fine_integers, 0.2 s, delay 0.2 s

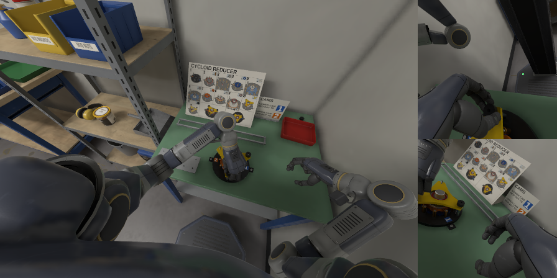R 389 -241 127, 4 26 -97, 86 48 16, 36, tips 15 21 124, 23 73 125, 6 72 125, -10 40 66, -22 39 59. L 349 -1 74, 0 0 -100, 76 65 0, 13, tips 23 -32 123, 22 -62 126, 5 -59 124, -10 -42 56, -22 -42 51. Base. Head 16 54. Camera 104 19 642, 56 16 -81, 28 -96 0
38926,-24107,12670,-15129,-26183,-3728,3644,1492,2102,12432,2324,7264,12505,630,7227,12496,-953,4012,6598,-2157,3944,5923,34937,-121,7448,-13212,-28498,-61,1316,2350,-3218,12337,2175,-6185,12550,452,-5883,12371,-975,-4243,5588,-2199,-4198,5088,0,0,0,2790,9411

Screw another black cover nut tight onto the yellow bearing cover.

38917,-24093,12667,-15129,-26184,-3713,3632,1421,2068,12389,2322,7260,12507,634,7273,12469,-953,4004,6542,-2145,3945,5932,34818,-116,7494,-13241,-28480,-77,1764,2369,-2923,12369,2174,-6450,12572,469,-6145,12403,-983,-4261,5562,-2166,-4200,5086,6,12,0,2791,9411
